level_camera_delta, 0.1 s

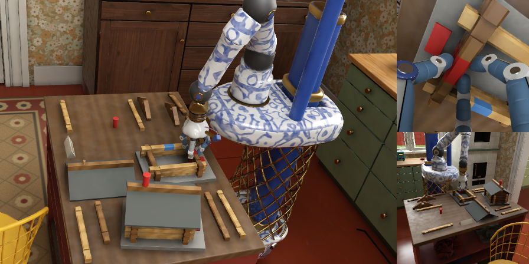R 151 1009 1316, 6 100 3, -94 7 -34, 20, tips 0 -21 147, 13 9 145, -14 9 145. Base. Camera 1077, 10 57 82, 99 -17 0

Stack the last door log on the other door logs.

R500500500500500500499i500500500m500500500 B500500500
